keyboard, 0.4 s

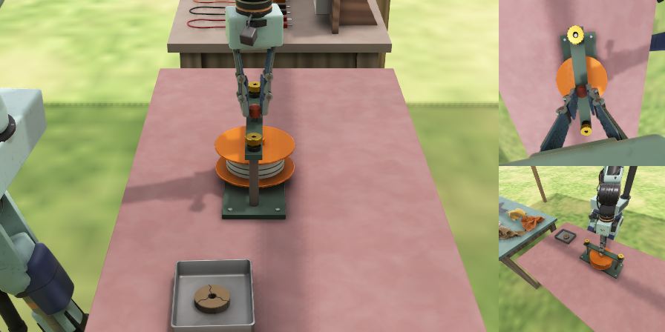R 5 641 1332, 0 100 2, -99 0 -15, 21. Base. Camera 805, 0 50 86, 100 1 0

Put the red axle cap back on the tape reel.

> f5 x21
